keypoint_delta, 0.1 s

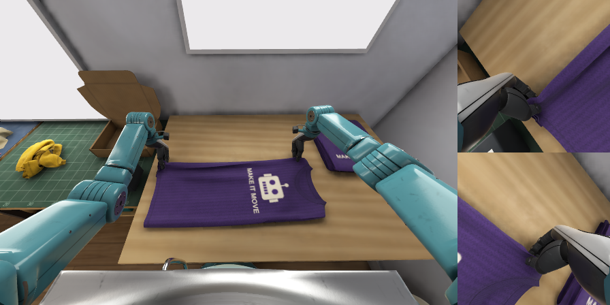R 315 569 407, 1 79 -61, 0 61 79, 0, tips 16 42 122, 20 57 125, 4 56 125. L -290 571 368, 1 77 -64, 1 -64 -77, 0, tips 15 -43 123, 21 -56 126, 4 -53 124. Base. Head 0 52. Camera 604, 0 79 62, 100 0 0

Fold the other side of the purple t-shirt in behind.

R500503501499501500499501500t504533481i500474487m500488494 L500503502499499499499499499t505466480i499527486m501511494 B500500500
